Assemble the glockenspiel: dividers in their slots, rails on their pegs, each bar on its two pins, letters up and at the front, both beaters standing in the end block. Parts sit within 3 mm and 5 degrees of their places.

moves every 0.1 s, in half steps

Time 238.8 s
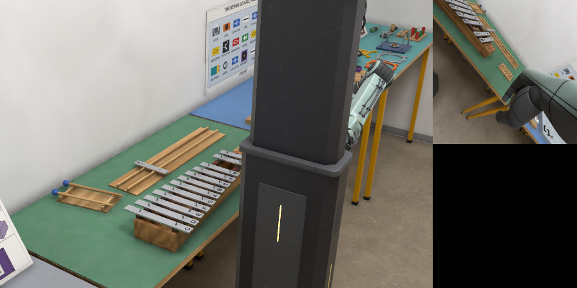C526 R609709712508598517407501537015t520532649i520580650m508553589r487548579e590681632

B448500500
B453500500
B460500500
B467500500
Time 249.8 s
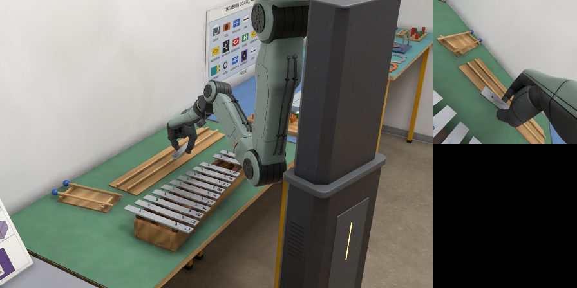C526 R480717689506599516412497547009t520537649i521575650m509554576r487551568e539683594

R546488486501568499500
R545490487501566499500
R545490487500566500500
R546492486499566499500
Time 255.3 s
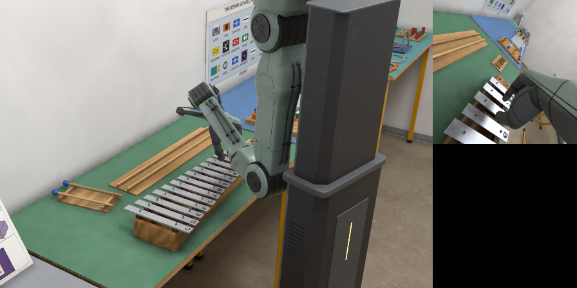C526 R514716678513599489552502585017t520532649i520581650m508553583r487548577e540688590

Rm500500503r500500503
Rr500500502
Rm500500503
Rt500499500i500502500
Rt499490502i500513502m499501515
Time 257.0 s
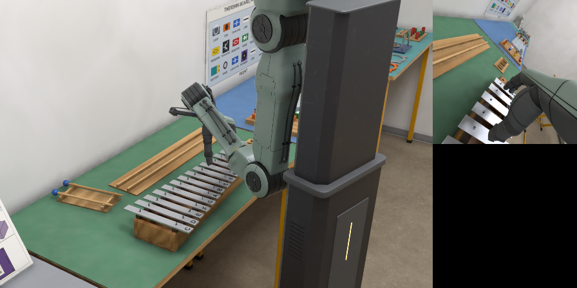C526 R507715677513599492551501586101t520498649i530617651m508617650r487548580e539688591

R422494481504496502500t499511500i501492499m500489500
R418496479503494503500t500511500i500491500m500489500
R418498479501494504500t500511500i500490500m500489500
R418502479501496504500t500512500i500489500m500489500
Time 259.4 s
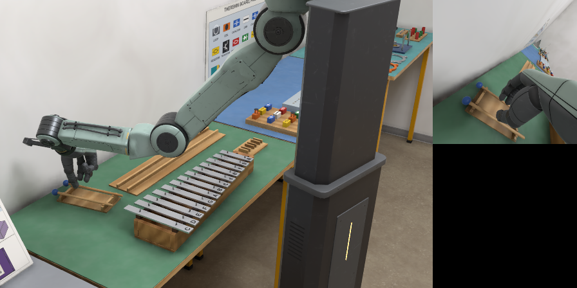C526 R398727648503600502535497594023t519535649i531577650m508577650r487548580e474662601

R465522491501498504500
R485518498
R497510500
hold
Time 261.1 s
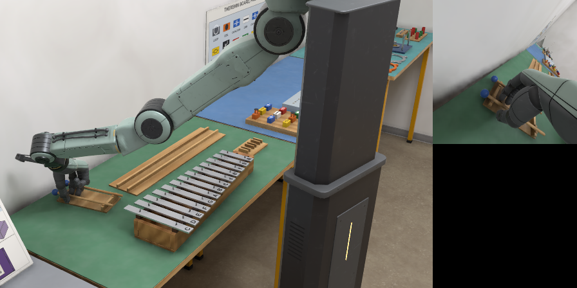C526 R393739647501600503534497594023t519535649i531577650m508577650r487548580e466654602

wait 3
Rt500503500i500497500m500495499
R500498500t500505500i500495500m500494499
Rm500494500
Rt500504500i500495500m500495500
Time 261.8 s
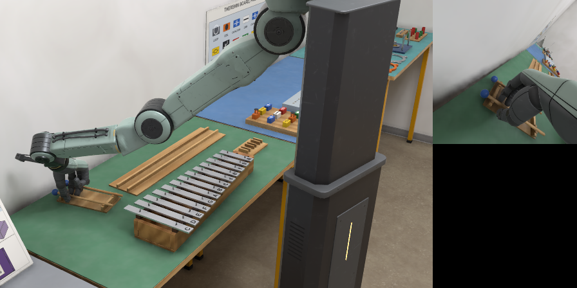C526 R393739647501600503534497594015t520539649i531573650m508572650r487548580e466654602

Rt500504500i500495500m500495500
Rt500504500i500495500m500495500
Rt500504500i500495500m500495500
Rt500504500i500495500m500499500
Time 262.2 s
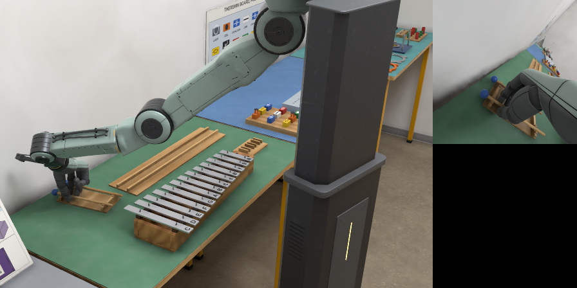C526 R393739647501600503534497594006t520542649i531567650m508567650r487548580e466654602

Rt500499500
Rt500505499i499498499m500497499
Rt501509497i499497498m500495498r500500497
Rt501513496i499496498m499494498r500500496
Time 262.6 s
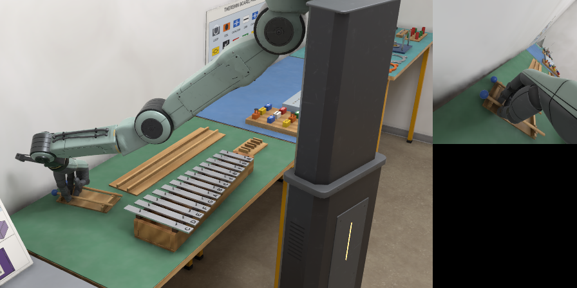C526 R393739647501600503534497594004t520543649i531566650m508566650r487548579e466654602

Ri499495498m499495497
Rt501512496i499494498m499493497r500500496
hold
Rr500500497
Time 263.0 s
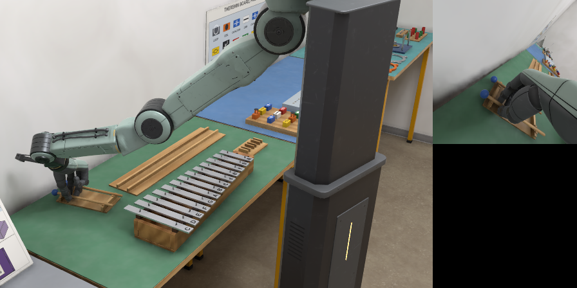C526 R393739647501600503534497594003t520544648i531566650m508566650r487548574e466654602

Rr500501497
R501490501
R501474501m500494497r500501497
R505468503500500503500
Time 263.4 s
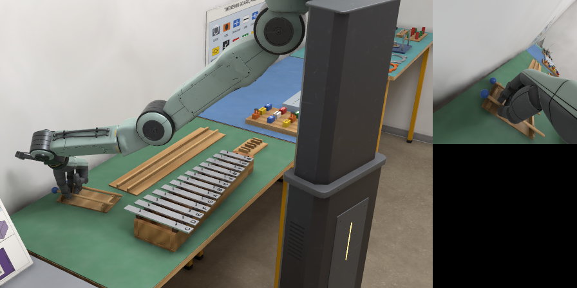C526 R393736647501600503534497594003t520544648i531566650m508566650r487549571e467656602

R515470508500498506500i498494498r500501497
R526472514501498507500
R533474519501496510500
R538478522501496513500r500501499
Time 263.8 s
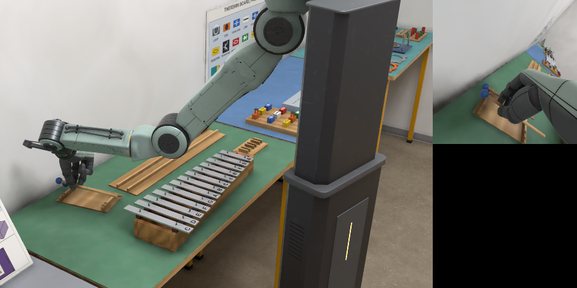C526 R397730650495600503532499595003t520544648i531566650m508565650r487550568e479666602

R544480525501496513500
R551480530500494516500
R556478533500492518500
R563478538502492520500
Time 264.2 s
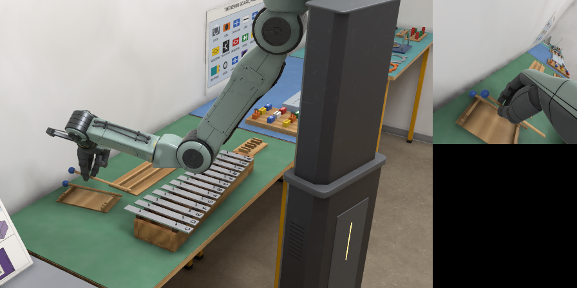C526 R407725656482598502528503596003t520544648i530566650m508565650r487551567e496677602

R571476544501492523500
R576474550500490524500
R584474556501490526500
R590472559501490528500
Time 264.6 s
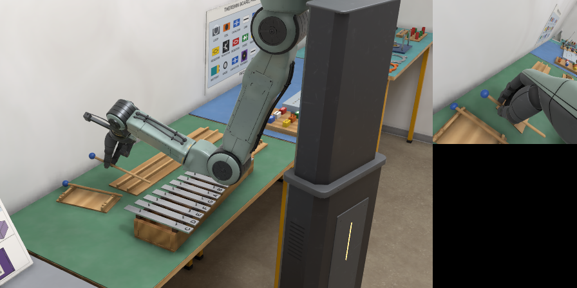C526 R423719668464593500520507598003t520544648i530566650m508565650r487551567e517684601

R587474559498490528500
R579476556498490525500
R575478554500490524500
R571478552499492523500
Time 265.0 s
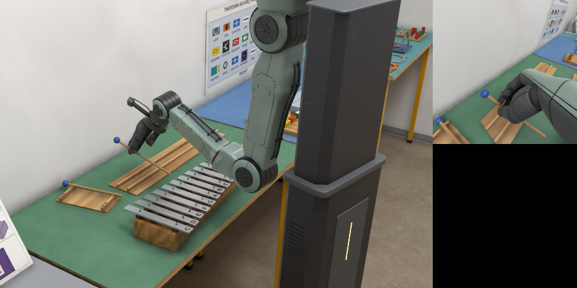C526 R440713680446584495509512599003t520544648i530566650m508565650r487551567e533687597

R569478551497492521500
R566480551497492521500
R568482552497492521500
R566482554496492520500
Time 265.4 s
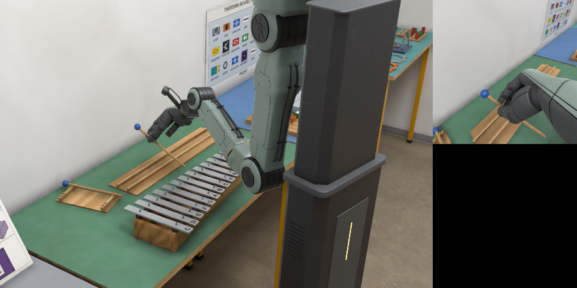C526 R455707691434574488500515599003t520544648i530566650m508565650r487551567e537687596

R565482555496492520500
R566480556496490522500
R571480560493490522500
R578478564490490525500
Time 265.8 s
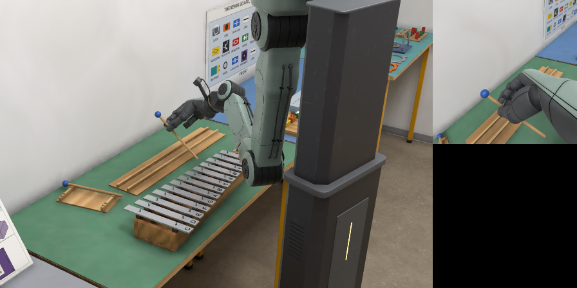C526 R470702704423561480489519598003t520544648i530566650m508565650r487551567e537687604

R585476569487488528500
R591476566486488529500
R594478561483490529500
R596482554477492528500
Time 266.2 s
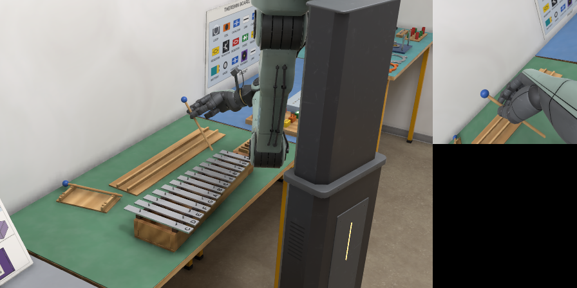C526 R489696718414540467476526594003t520544648i530566650m508565650r487551567e543682623

R601486542471494528500
R602492527467498526500
R594500513465502523500
R584508501466504519500
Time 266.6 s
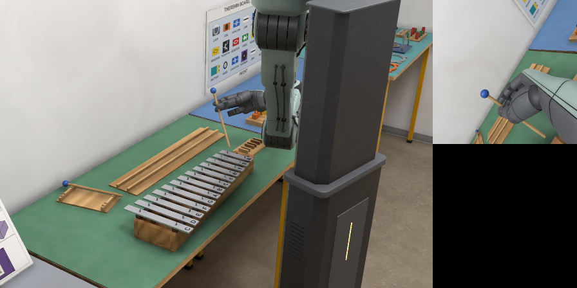C526 R511693724409511459467542585003t520544648i530566650m508565650r487551567e553675637

R557516495477504513500
R530520495487502506500
R509514498
hold
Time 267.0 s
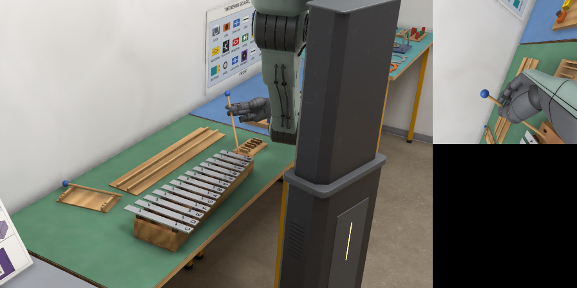C526 R520696724408500460465550580003t520544648i530566650m508565650r487551567e557673640

R500500500
hold
hold
hold
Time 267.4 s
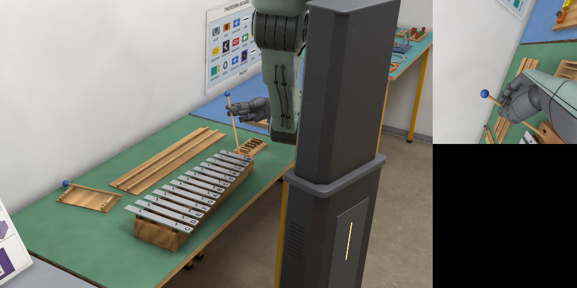C526 R520696724408500460466550580003t520544648i530566650m508565650r487551567e557673640

R499504501501500501500
R497508503503500503500
R497510505503500503500
R497508508
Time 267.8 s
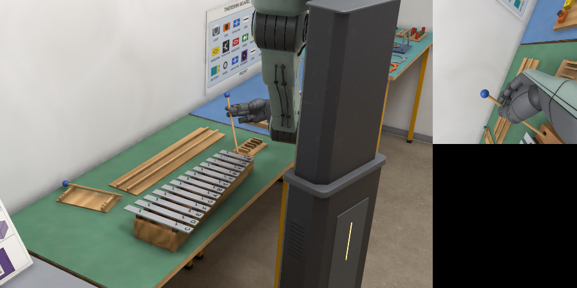C526 R519698724408499460465548580003t520544648i530566650m508565650r487551567e557672641

R497506508
R495506507
R497506505
R497504505
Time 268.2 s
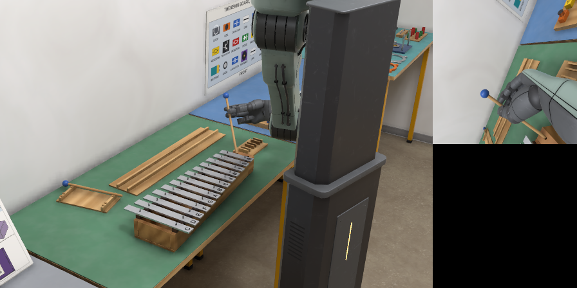C526 R519699726408499460464548580003t520544648i531566650m508565650r487551567e557671643

hold
hold
R500500500
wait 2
R505494488512500505500
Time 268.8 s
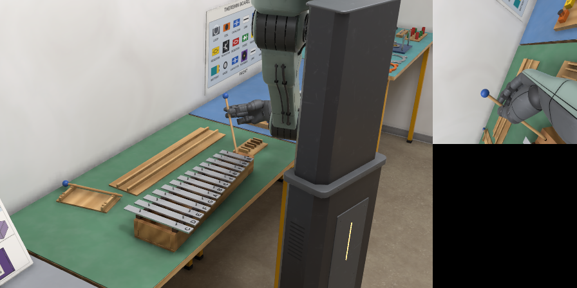C526 R518700727408499460465548580003t520544648i531566650m508565650r487551567e557671643

R512488474525500513500
R513486467529502514500
R515486465529502514500
R517490461530500513500
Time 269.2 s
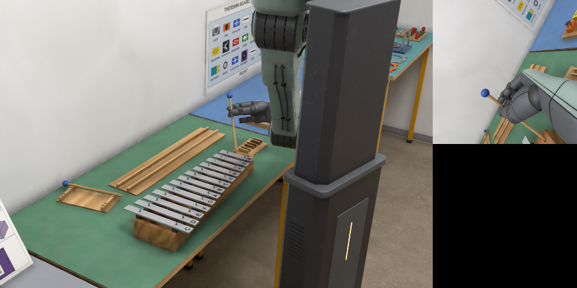C526 R521697720408499461462527588003t520544648i531566650m508565650r487551567e557675636

R517494459532498515500
R517498461529498514500
R515502465525500513500
R512506471522500510500t500511497m499495498
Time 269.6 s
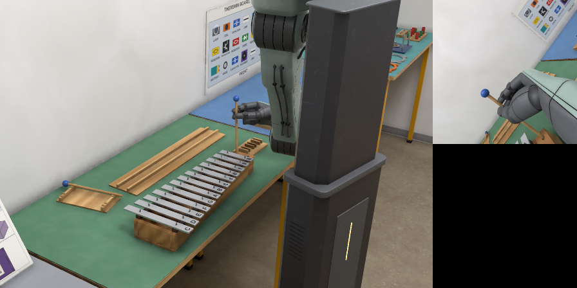C526 R525696712408499460460503592003t520544648i531566650m508565650r487551567e558678630

R508512479518500508500
R505518488
R502524496501498501500
R499526499
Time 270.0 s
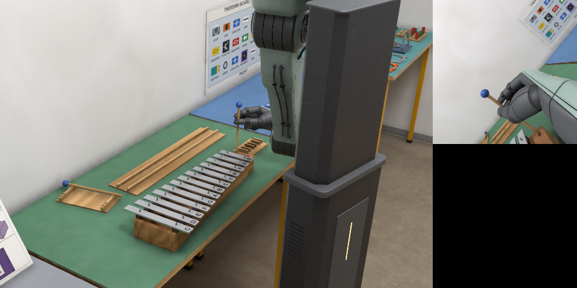C526 R526700709408498460460494592003t520543649i530566650m508565650r487551567e558678630

R500524500
R500518500
R500512500
hold
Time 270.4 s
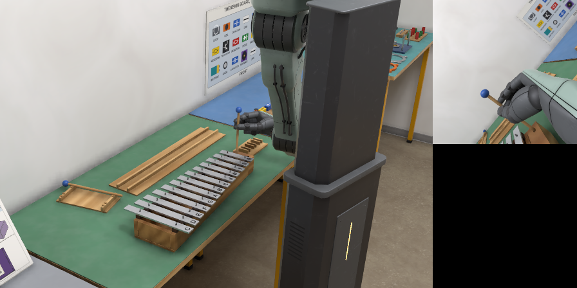C526 R526704709408498460460494591003t520543649i530566650m508565650r487551567e559676632

hold
hold
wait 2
R500506500t499509497i500495498m500496498
R500512500t499507498i500496499m500497499
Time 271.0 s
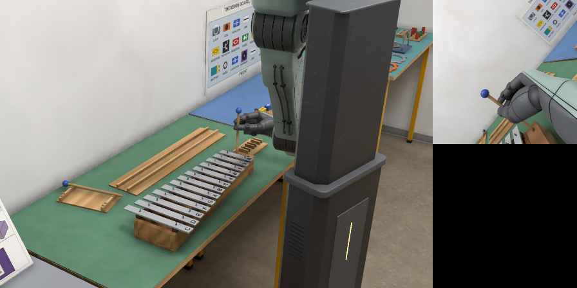C526 R526705709408498460460494591003t519543649i531566650m508565650r487551567e559676633

R500512500t499506498i500497499m500498499r500500501
R500508500t499505498r500500502
Rt499505499i499497499m500498499r500499503
Rt499504499r500499503
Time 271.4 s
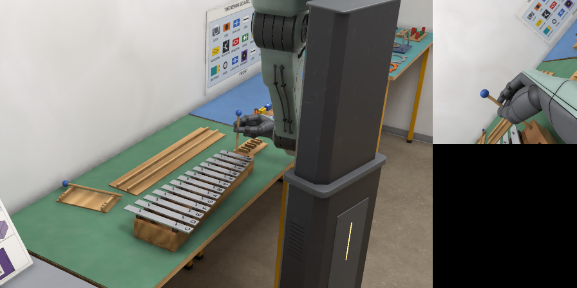C526 R526707709408498460460494591004t519543649i531566650m508565650r487551569e560676634

Rr500499503
Ri499498499r500499503
Rm500499500
Rr500499502
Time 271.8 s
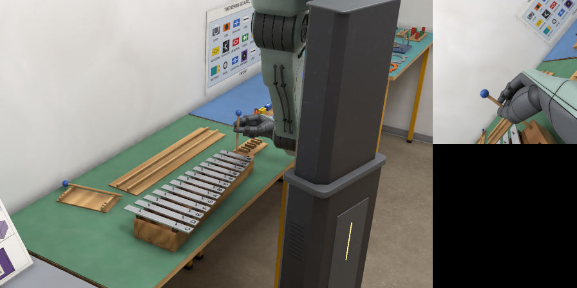C526 R526707709408498460460494591005t519542649i531567650m508566650r487550573e560676634

Rt500504499
Rm500498499r500500501
Rt500503499m500499499
Rt500501500i500499500m500499500
Rt500499500i500501500m500501500r500500499
hold
Rt500499500i500501500m500501500
Rt500499500i500502500m500502500
Rt500497500i500503500m500504500
Rt500494500i500507500m500508500r500500502
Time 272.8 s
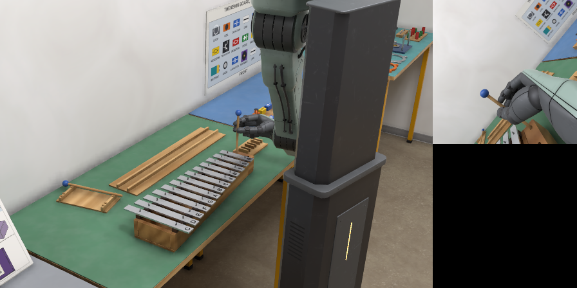C526 R526707709408498460460495591010t519540649i531569650m508568650r487549573e560676634

Rt500493500i500508500m500509500r500499504
Rt500496500r500499505
Rr500500504
hold
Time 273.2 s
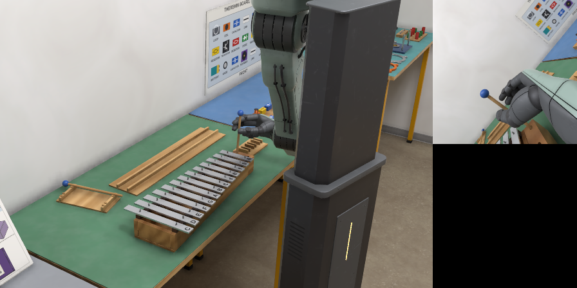C526 R526707709408498460460494591024t519534649i531577650m508577650r487548578e560676634

Rr500500502
Rt500501500
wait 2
R504500499495500497500
R509500498491500492500
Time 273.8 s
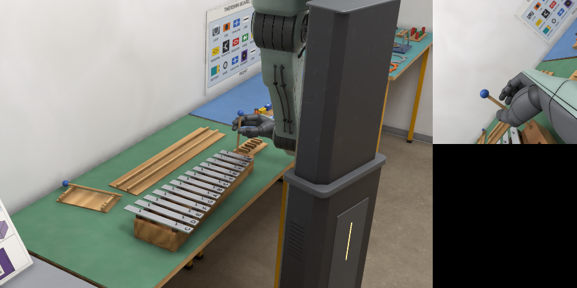C526 R526707708408499460460497592023t519535649i531577650m508577650r487548580e560676633

R507500496
hold
hold
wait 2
Rt500505500i500496500m500495500
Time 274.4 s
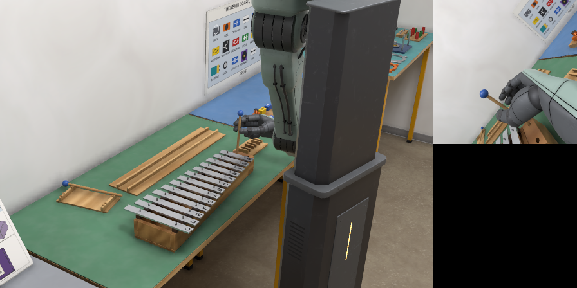C526 R527707708408500460460500592023t519535649i531577650m508577650r487548580e560676632

Rt500506500i500494500m500494500
Rt500506500i500494500m500494500
Rt500506500i500494500m500494500
Rt500505500i500494500m500494500
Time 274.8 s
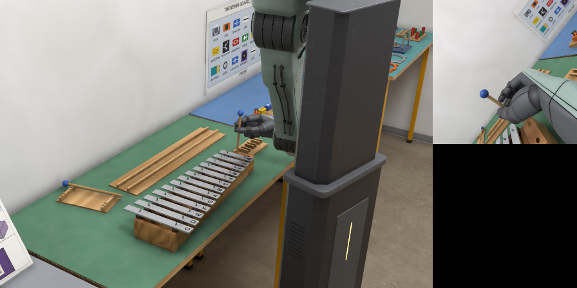C526 R527707708408500460460500592010t520542649i531571650m508571651r487548580e560676632

Rt500505499i500494499m500494499
Rt500501499i500493499m500498499
Rt500505498i500498499m500497498r500500499
Rr500500497
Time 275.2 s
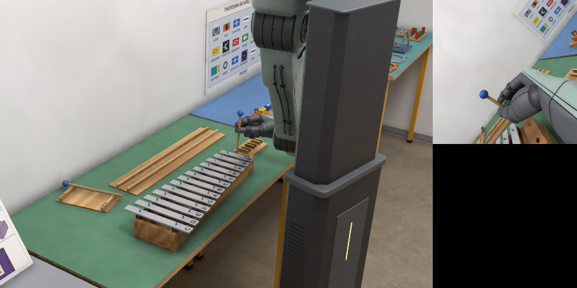C526 R527707708408500460460500592005t519543649i531566650m508567650r487548580e560676632

R500500500
Rr500500497
Rr500501497
hold
R497500500
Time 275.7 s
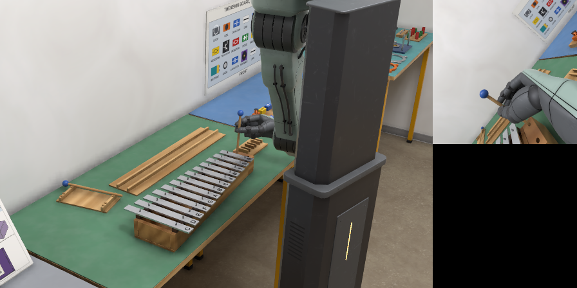C526 R527707708408500460460500592005t519543649i531567650m509567650r487549575e560676632

R493500501
R491500502
hold
R500500500
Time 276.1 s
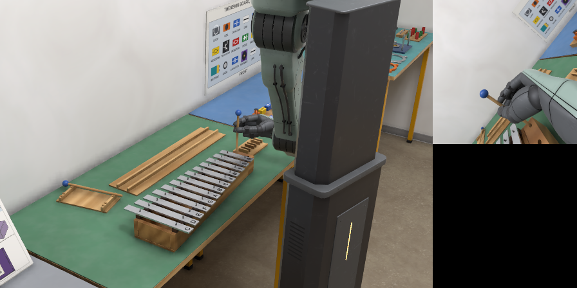C526 R526707708408500460460500592005t520543649i531567650m509567650r487549575e559676632

hold
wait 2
Rt500502500m500499500
Rt501500500i500499500m500499500
Rt500499500i500501500m500501500
